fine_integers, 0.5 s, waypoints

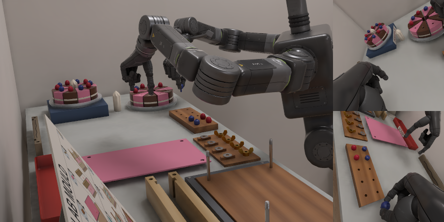R 467 -2 964, 0 0 -100, 15 99 0, 5, tips 15 32 124, 16 60 125, 7 45 63, -10 43 56, -22 42 51. L 516 257 1012, 0 0 -100, -87 49 0, 53, tips 15 -1 124, 15 -93 125, 6 -44 74, -10 -40 66, -21 -39 59. Base. Camera -24 1548 1337, 32 -90 -28, -95 -32 -7
46730,-200,96439,-2436,-31319,6,488,1528,3247,12427,1630,5982,12546,683,4489,6298,-1000,4289,5585,-2166,4173,5127,51579,25712,101175,-15790,27156,-36,5251,1545,-65,12439,1492,-9275,12543,628,-4357,7420,-988,-4033,6592,-2148,-3880,5945,0,0,0

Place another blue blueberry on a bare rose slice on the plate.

55802,-11267,96412,-2431,-31315,30,0,1619,4473,12020,1783,4859,12158,683,4489,6286,-1012,4325,5558,-2126,4171,5131,51569,25739,101229,-15792,27154,-55,5280,1538,-10,12431,1495,-9294,12541,629,-4370,7375,-993,-4025,6539,-2123,-3883,5950,-8,1,-2
